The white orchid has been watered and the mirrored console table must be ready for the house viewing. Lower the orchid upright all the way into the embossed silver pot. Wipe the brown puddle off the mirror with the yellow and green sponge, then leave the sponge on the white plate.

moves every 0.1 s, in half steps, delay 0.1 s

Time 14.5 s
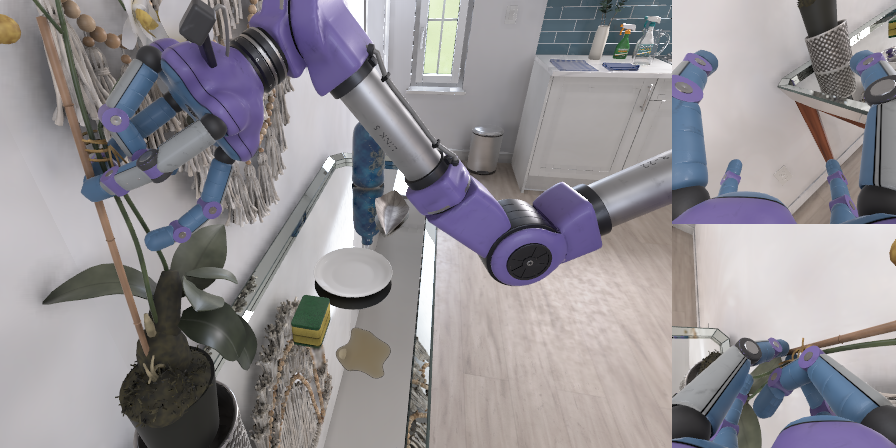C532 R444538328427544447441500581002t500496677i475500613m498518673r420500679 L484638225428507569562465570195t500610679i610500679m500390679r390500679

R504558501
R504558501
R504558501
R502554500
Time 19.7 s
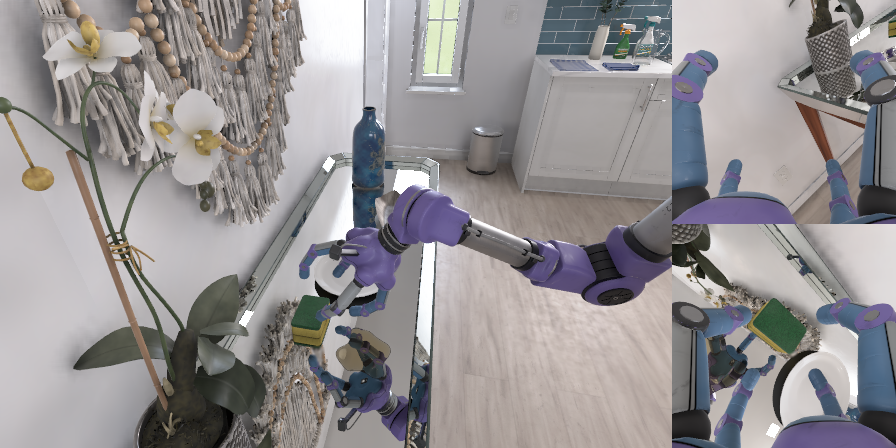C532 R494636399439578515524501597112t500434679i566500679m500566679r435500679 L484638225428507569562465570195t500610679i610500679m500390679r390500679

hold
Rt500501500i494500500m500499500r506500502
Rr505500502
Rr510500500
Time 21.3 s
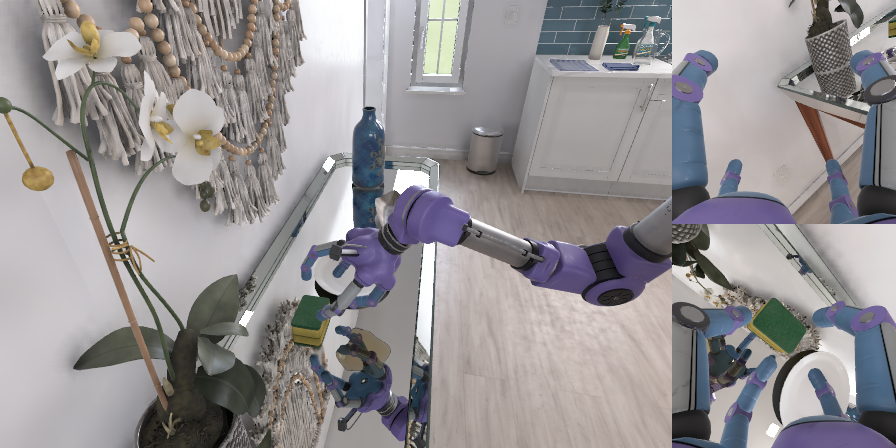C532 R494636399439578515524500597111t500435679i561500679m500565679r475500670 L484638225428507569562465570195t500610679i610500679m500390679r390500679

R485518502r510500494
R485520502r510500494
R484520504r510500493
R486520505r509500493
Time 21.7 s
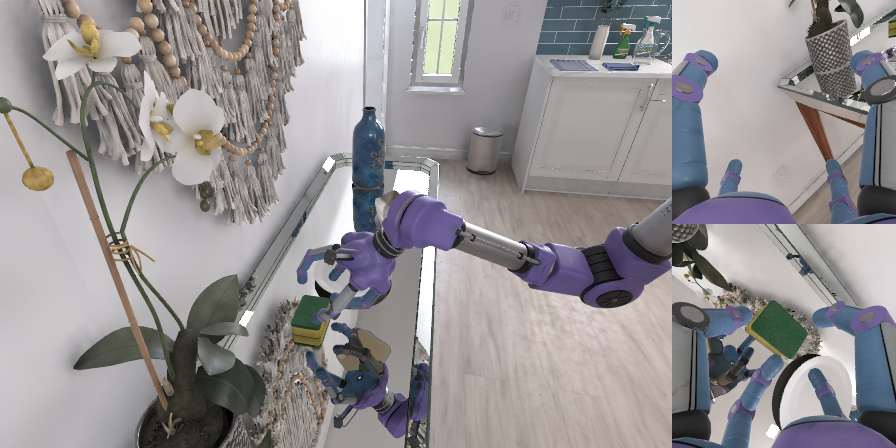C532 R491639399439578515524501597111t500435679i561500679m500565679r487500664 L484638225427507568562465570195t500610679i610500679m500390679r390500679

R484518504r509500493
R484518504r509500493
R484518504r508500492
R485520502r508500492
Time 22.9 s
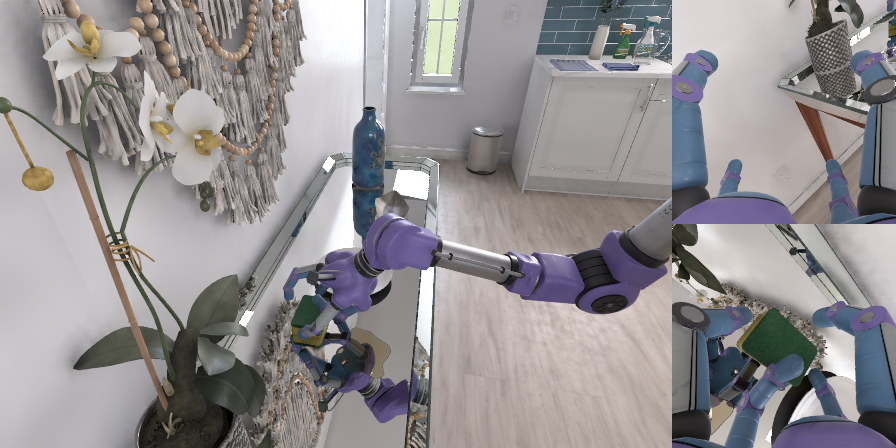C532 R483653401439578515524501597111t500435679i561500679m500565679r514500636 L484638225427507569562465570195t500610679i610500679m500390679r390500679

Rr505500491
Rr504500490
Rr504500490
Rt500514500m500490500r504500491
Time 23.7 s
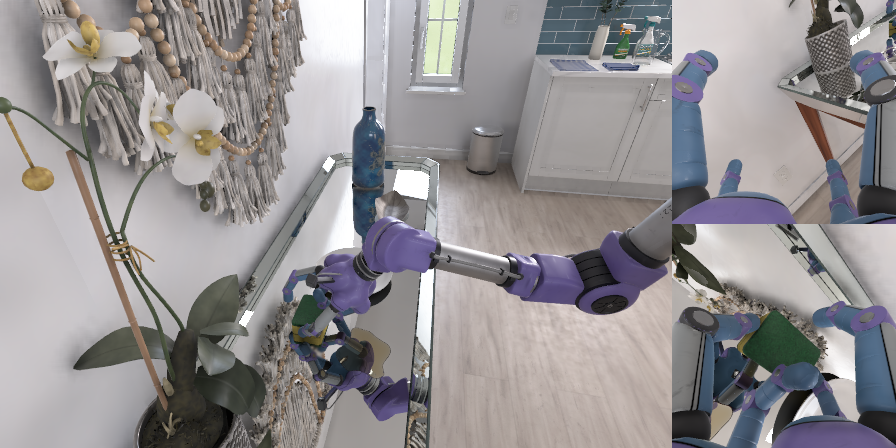C532 R483654402439578515524501597090t500448679i561500679m500558679r525500615 L484638225428507569562465570195t500610679i610500679m500390679r390500679

Rm500491500
Rm500491499
R500502500t500503499m500491499
hold
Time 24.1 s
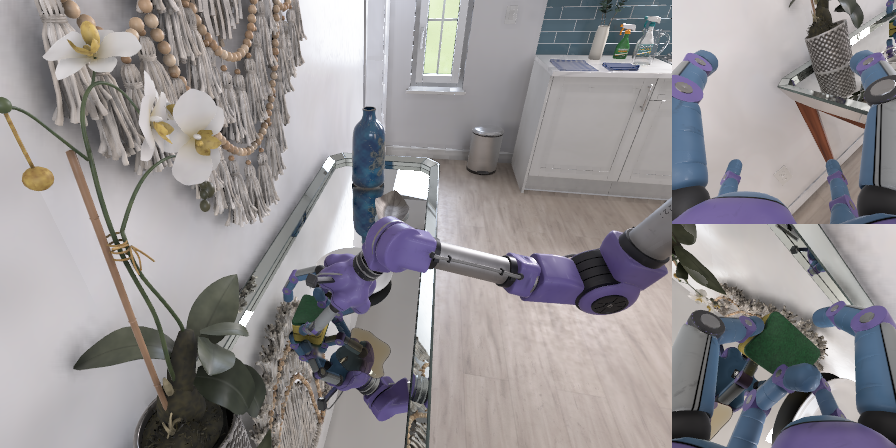C532 R483654402439578515524501597081t500453680i561500679m500553680r525500613 L484638225428507569562465570195t500610679i610500679m500390679r390500679

Rm500493499
hold
hold
R508486485
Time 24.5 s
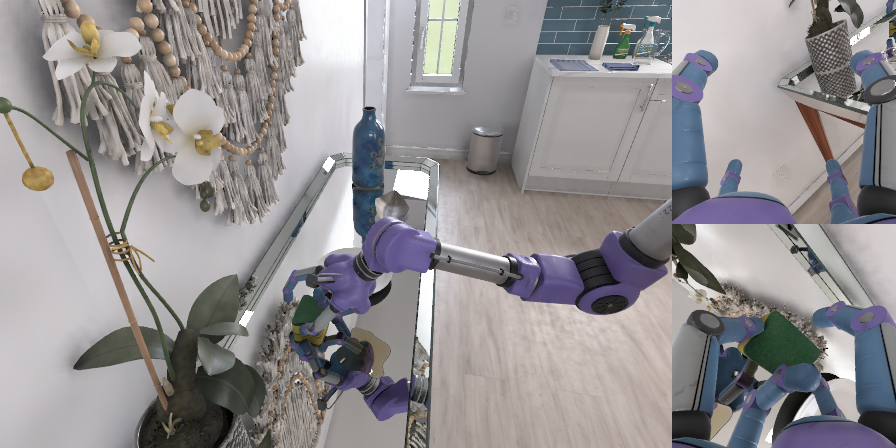C532 R483654402439578515524500597078t500453679i561500679m500550680r525500613 L484638225428507569562465570195t500610679i610500679m500390679r390500679

R515474467
R524476446
R531490434
R535500426
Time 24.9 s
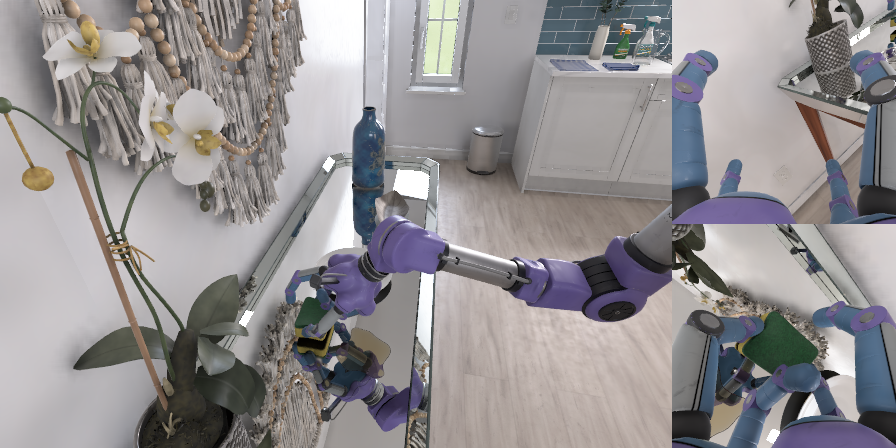C532 R486650395439578515524501597077t500453679i561500679m500550680r525500613 L484638225427507569562465570195t500610679i610500679m500390679r390500679

R533506428
R525518442
R521528458
R530524473
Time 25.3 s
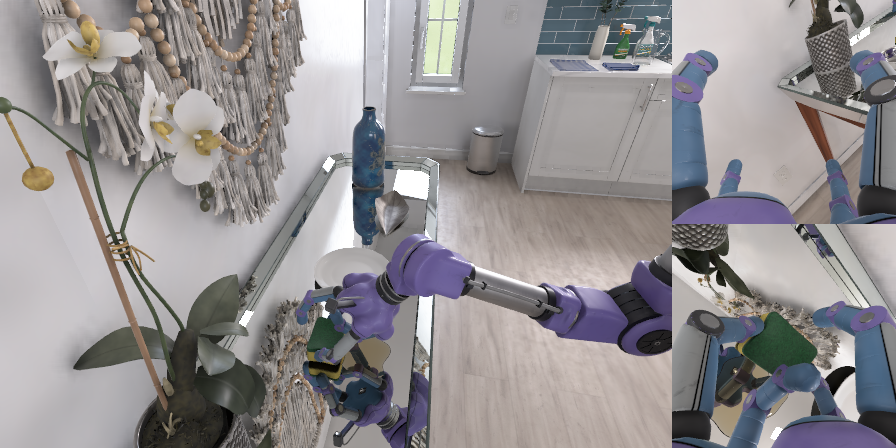C532 R492651381439578515524501597077t500453679i561500679m500549680r525500613 L484638225427507569562465570195t500610679i610500679m500390679r390500679

R545514478
R554506481
R558504484
R559504486
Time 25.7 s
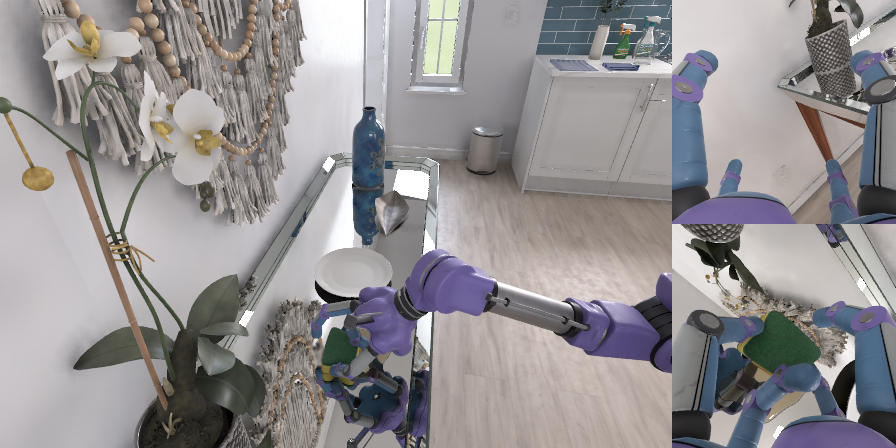C532 R501654376439577515524500597077t500453679i561500679m501549680r525500613 L484638225428507569562465570195t500610679i610500679m500390679r390500679

R557504488
R551504488
R544502491
R538502497
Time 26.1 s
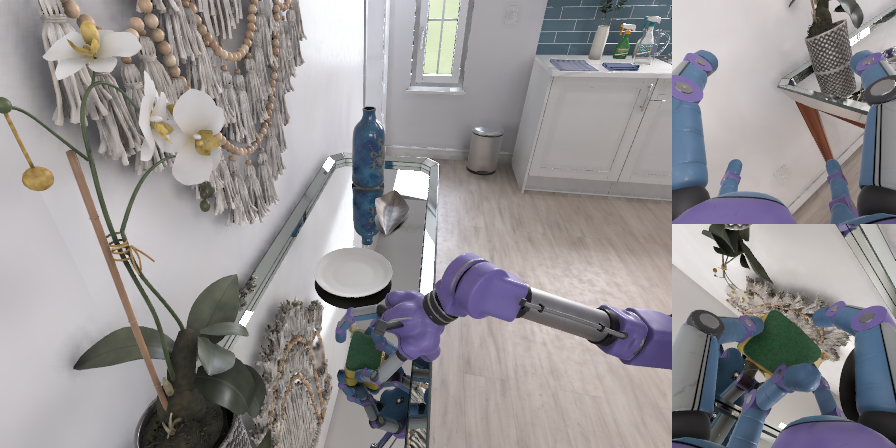C532 R512655373439577515524501597077t500453679i561500679m501549680r525500613 L484638225428507569562465570195t500610679i610500679m500390679r390500679

R531502506
R524502521
R519504532
R513502538
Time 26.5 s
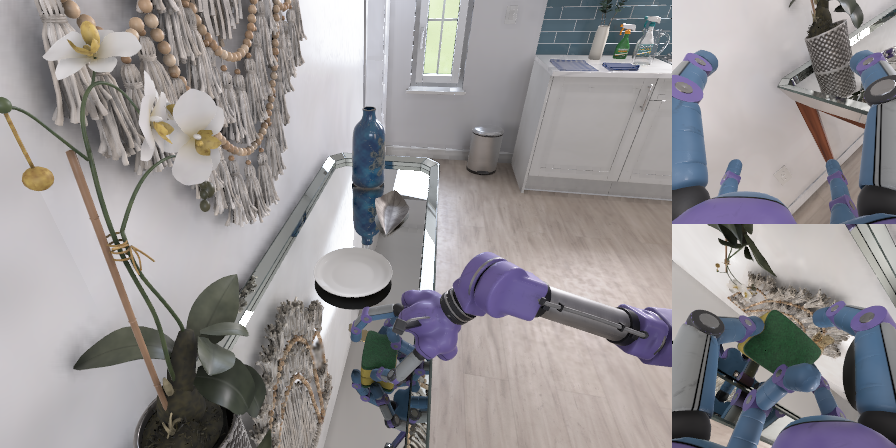C532 R519655374439578515524501597077t500452680i561500679m501549680r525500613 L484638225428507569562465570195t500610679i610500679m500390679r390500679

R513502538
R511502538
R507502537
R482502530
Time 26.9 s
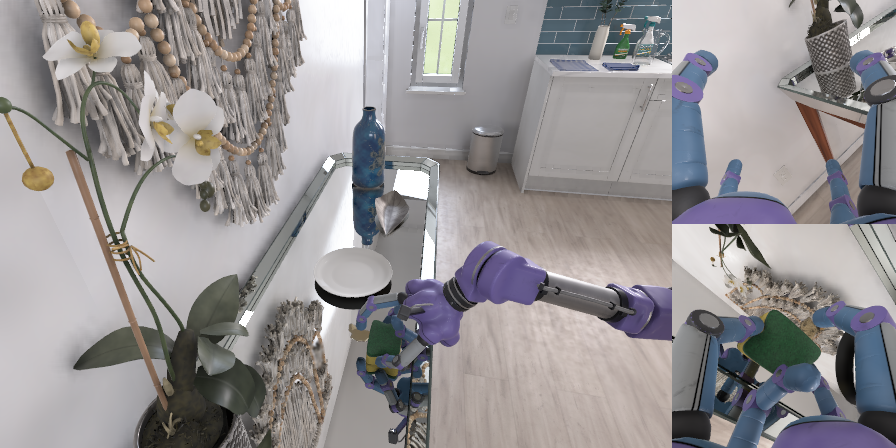C532 R522655382439578515524501597077t500452680i561500679m501549680r525500613 L484638225428507569562465570195t500610679i610500679m500390679r390500679

R459502524
R441500520
R438502517
R436502517
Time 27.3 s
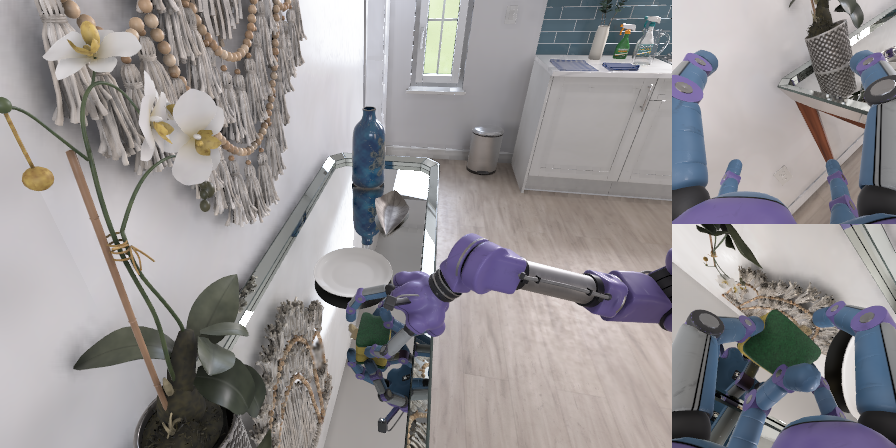C532 R515655388439578515524501597077t500452679i561500679m501549680r525500613 L484638225427507569562465570195t500610679i610500679m500390679r390500679

R440498516
R452480517
R469460517
R484446514
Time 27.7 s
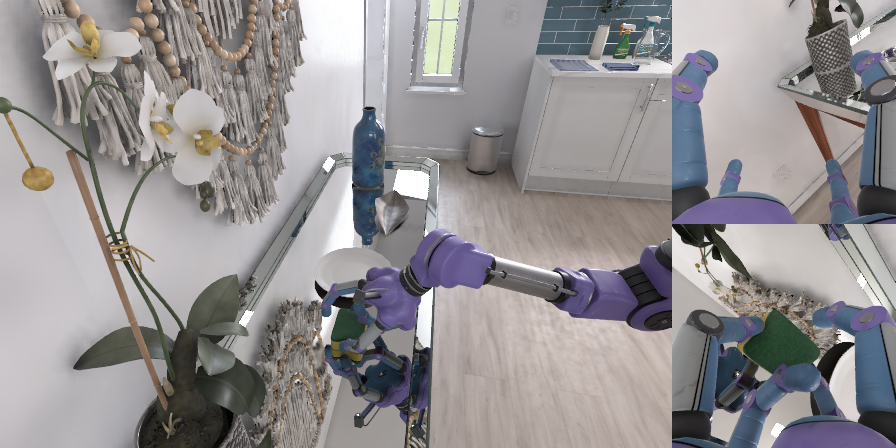C532 R503654391439578515524501597077t500452679i561500679m500549680r525500613 L484638225427507568562465570195t500610679i610500679m500390679r390500679

R497444512
R500464506
hold
hold
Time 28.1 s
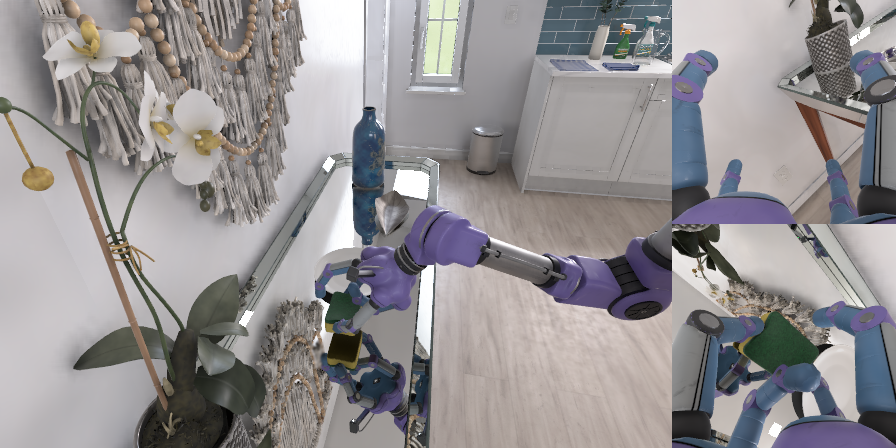C532 R501643394439578515524501597077t500452679i561500679m500549680r525500613 L484638225428507569562465570195t500610679i610500679m500390679r390500679

hold
R503500528500504500500
R508502558500508500500
R514504584500512500500
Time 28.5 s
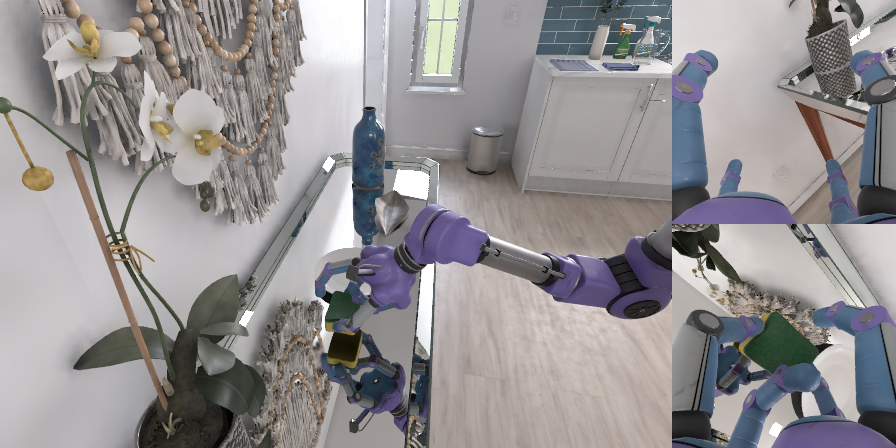C532 R501643395439578516525500597077t500452679i561500679m500549680r525500613 L484638225427507569562465570195t500610679i610500679m500390679r390500679

R515506595500516500500
R513504600500518500500
R513504600500516500500
R514504599500516500500
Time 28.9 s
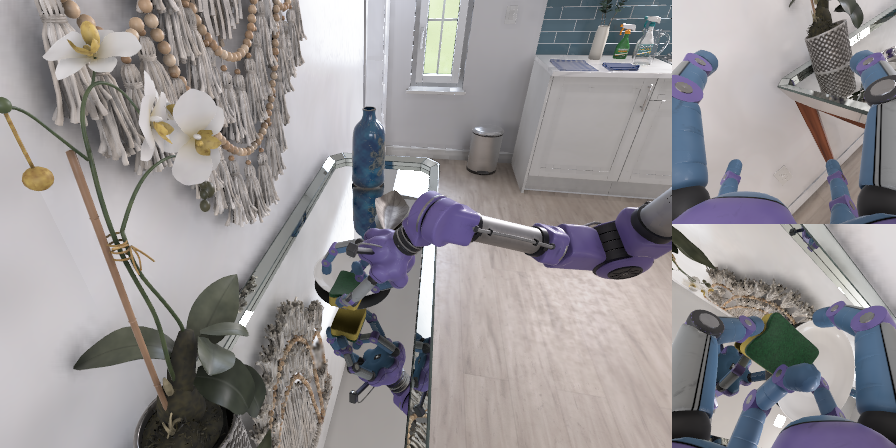C532 R504645415441578522536501593077t500452679i561500679m500549680r525500613 L484638225428507569562465570195t500610679i610500679m500390679r390500679

R514504597502516500500
R512504582502514500500
R509502562500510500500
R506502534500506500500
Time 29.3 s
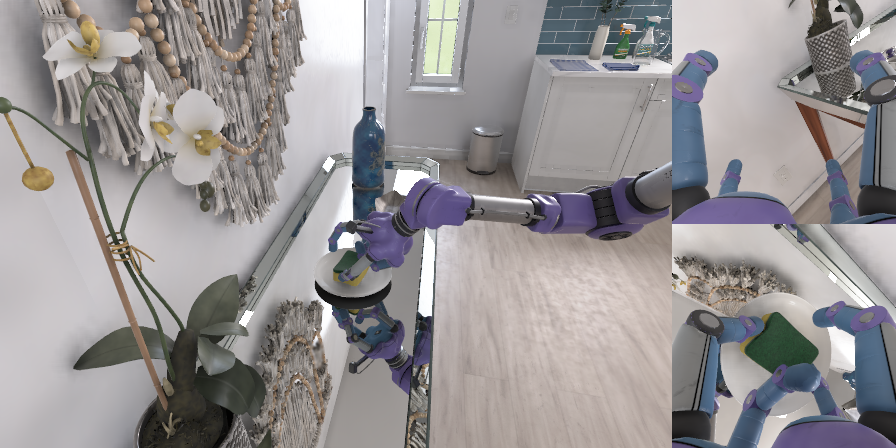C532 R507645434444578529546500589077t500452679i561500679m500549680r525500613 L484638225428507569562465570195t500610679i610500679m500390679r390500679

hold
hold
R500500500
hold
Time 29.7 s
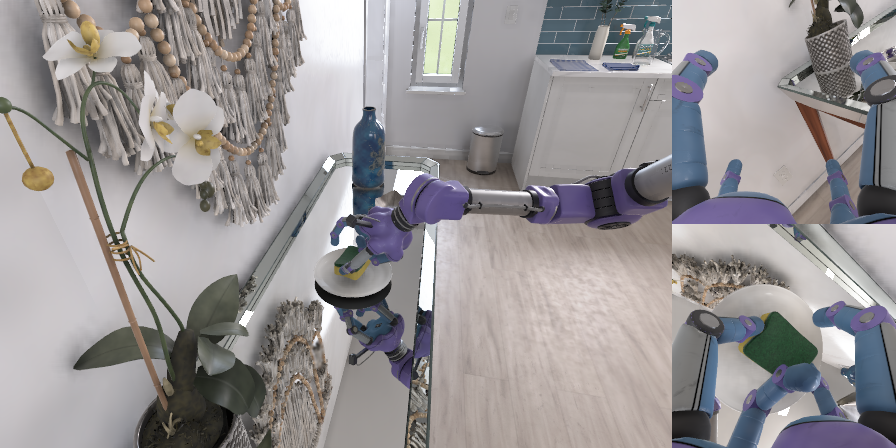C532 R508646439445578530548500588077t500452679i561500679m500549680r525500613 L484638225428507569562465570195t500610679i610500679m500390679r390500679

R500508500
R500522500
R500532500
R499532498
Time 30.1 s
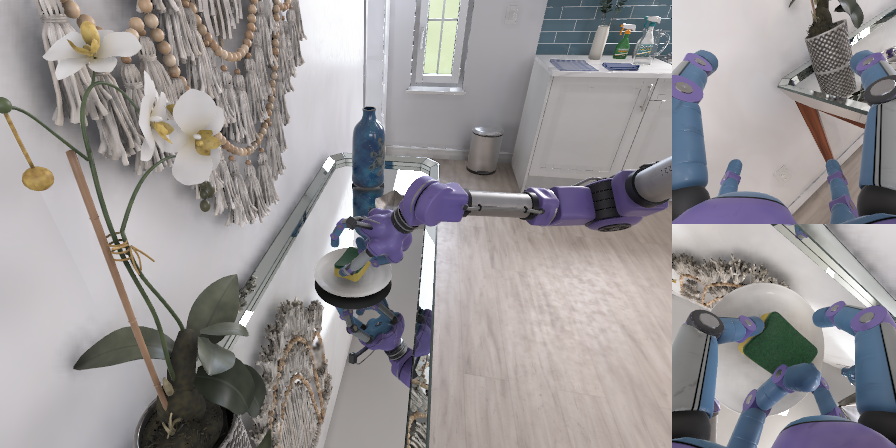C532 R508648439445578530548500588077t500452679i561500679m500549680r525500613 L484638225428507569562465570195t500610679i610500679m500390679r390500679

R500524498
R500512500
hold
hold
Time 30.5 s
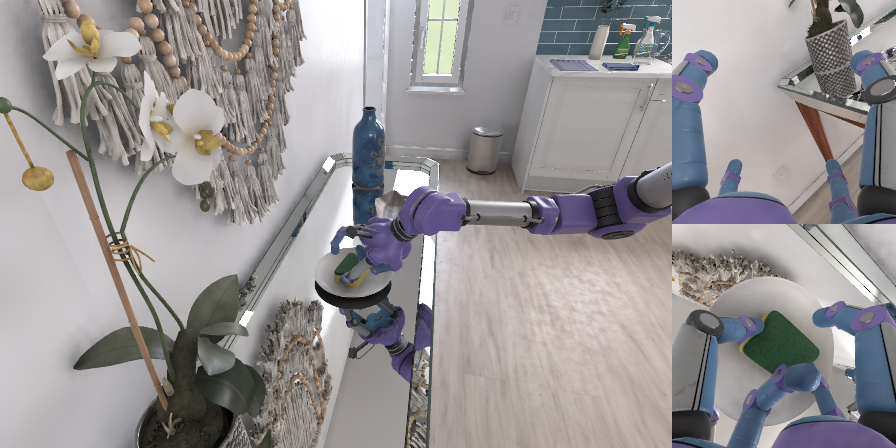C532 R508653439445578530548500588077t500452679i561500679m500549680r525500613 L484638225427507569562465570195t500610679i610500679m500390679r390500679

hold
Rt500487500m500507499
hold
Rt500487500m500507500
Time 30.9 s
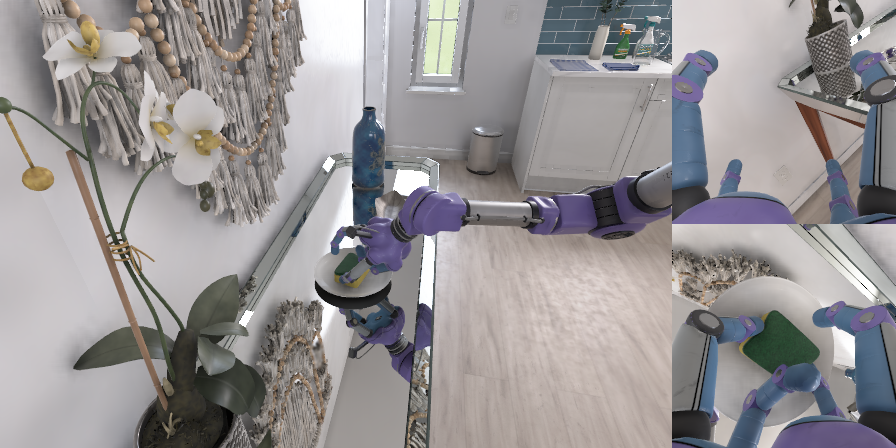C532 R508653439445578530548500588080t500450680i561500679m500550680r525500613 L484638225428507569562465570195t500610679i610500679m500390679r390500679

Rt500490499m500509500
Rm500509500
Rm500508499
Rt500498500m500507499
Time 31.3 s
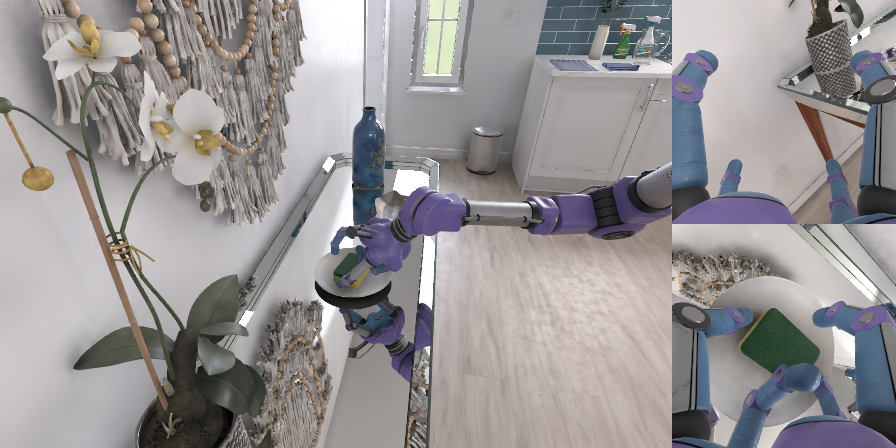C532 R508653439445578530548500588106t500435679i561500679m500561679r525500613 L484638225428507569562465570195t500610679i610500679m500390679r390500679

hold
hold
hold
R505478497
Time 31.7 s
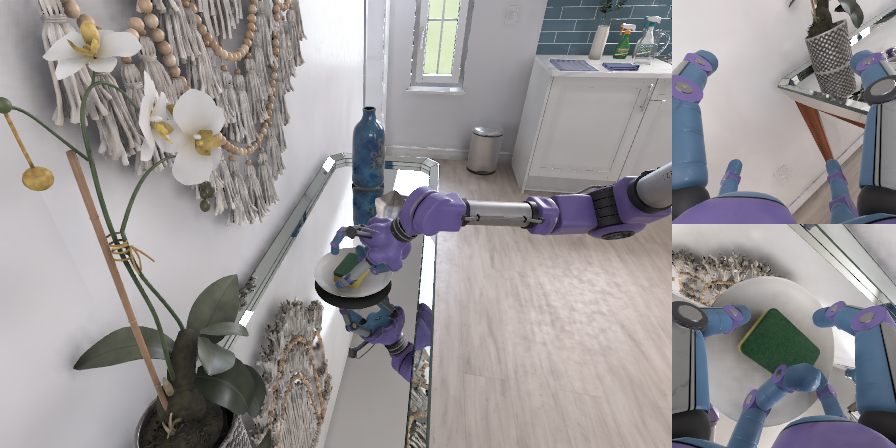C532 R507653439445578530548500588115t500433679i561500679m500567679r525500613 L484638225428507569562465570195t500610679i610500679m500390679r390500679

R510454494
R510440494
R507436496
R505424497
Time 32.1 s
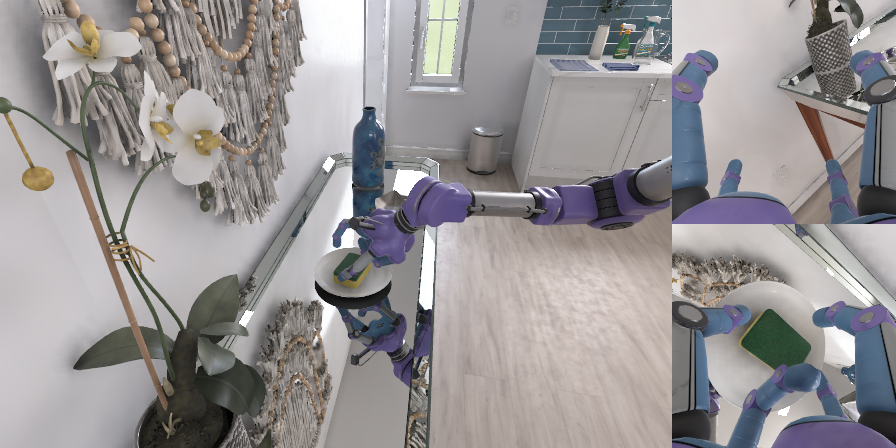C532 R509645438444577530548500588115t500433679i560500679m500567679r525500613 L484638225428507569562465570195t500610679i610500679m500390679r390500679

R502412499
R500406500
R500410500
R500424500
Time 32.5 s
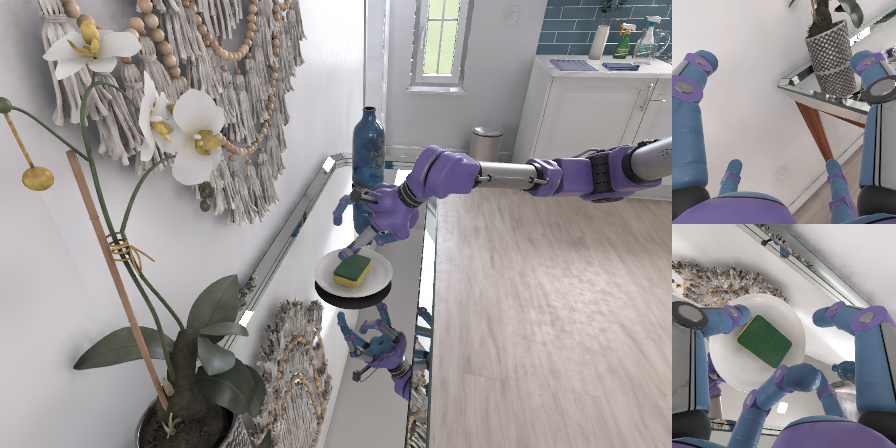C532 R510627438444577530548500588115t500433679i560500679m500567679r525500613 L484638225428507569562465570195t500610679i610500679m500390679r390500679

R500444500
R500470502
hold
hold
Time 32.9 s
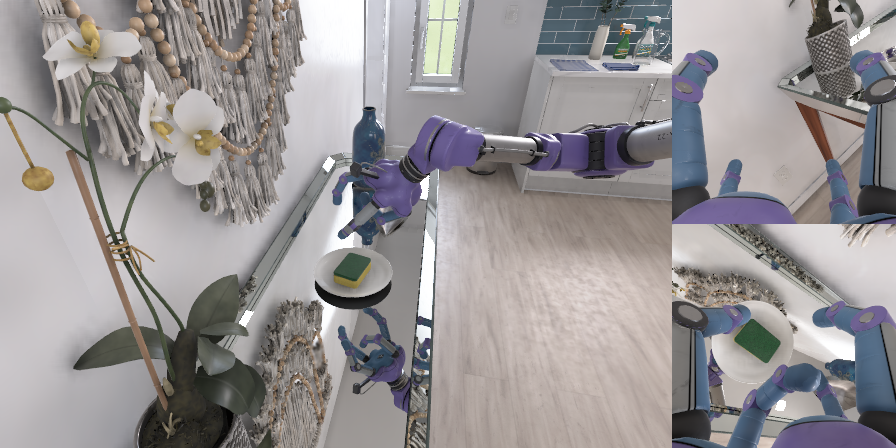C532 R510615438444577530548500588115t500433679i560500679m500567679r525500613 L484638225428507569562465570195t500610679i610500679m500390679r390500679

hold
hold
hold
hold
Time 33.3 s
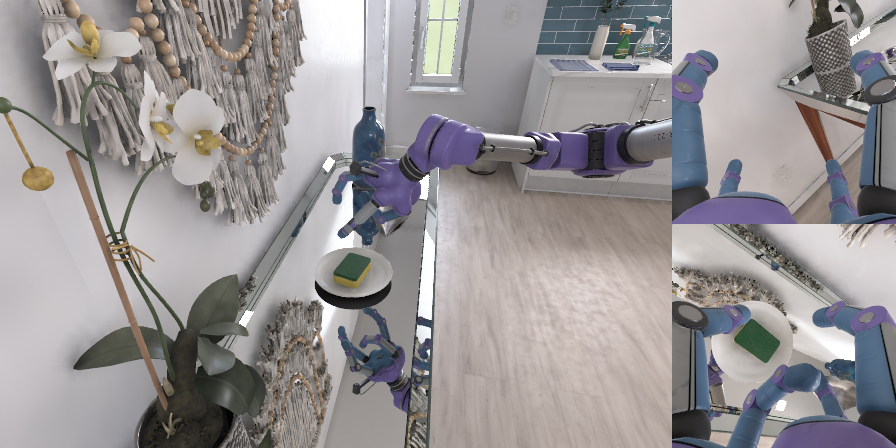C532 R510615438445578530548500588115t500433679i560500679m500567679r525500613 L484638225428507569562465570195t500610679i610500679m500390679r390500679

hold
hold
hold
hold
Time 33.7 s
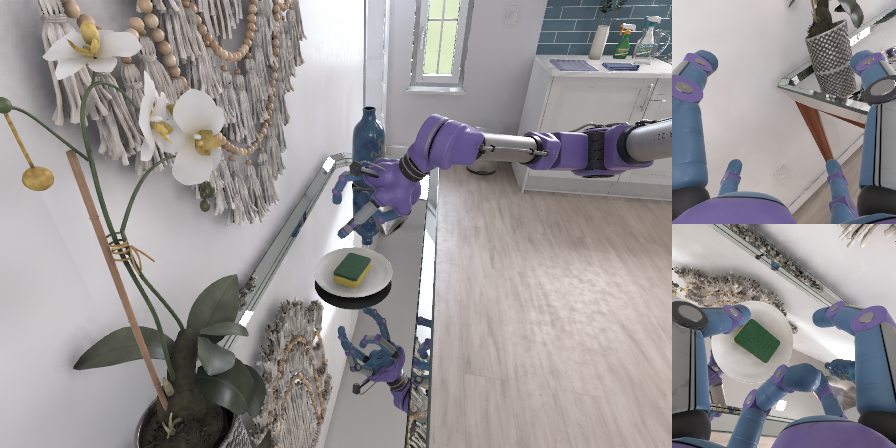C532 R510615438445577530548500588115t500433679i560500679m500567679r525500613 L484638225428507569562465570195t500610679i610500679m500390679r390500679

hold
hold
hold
hold
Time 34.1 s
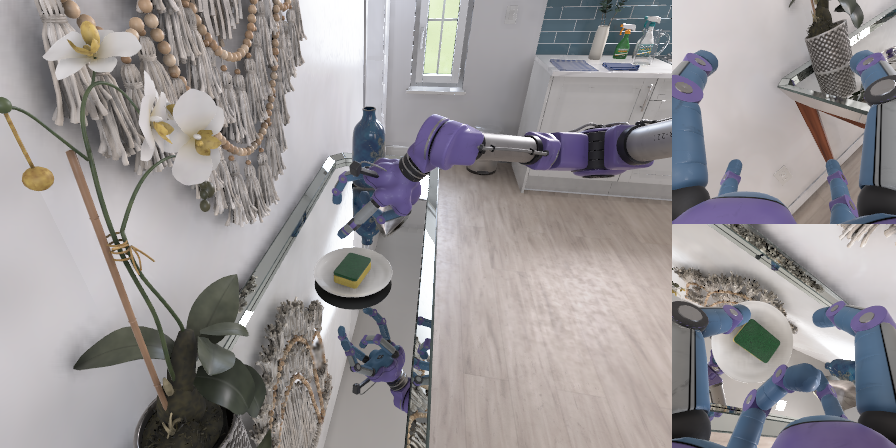C532 R510615438445577530548500588115t500433679i560500679m500567679r525500613 L484638225428507569562465570195t500610679i610500679m500390679r390500679

hold
